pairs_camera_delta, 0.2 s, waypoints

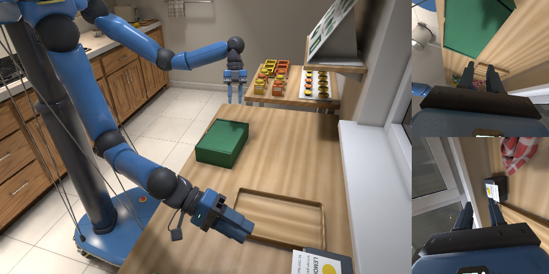R 88 220 611, 87 48 -12, -29 70 65, 36. L 121 -152 1097, 0 100 7, 99 1 -12, 30. Base. Camera 728, -6 -83 -56

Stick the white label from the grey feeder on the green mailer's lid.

R: position x=+0 y=-2 z=+1 rotation rx=-0.1 ry=+0.0 rz=+0.0 | L: position x=+0 y=-1 z=+1 rotation rx=-0.1 ry=+0.0 rz=+0.0 | base forward=-3 left=-19 turn_left=+1.9
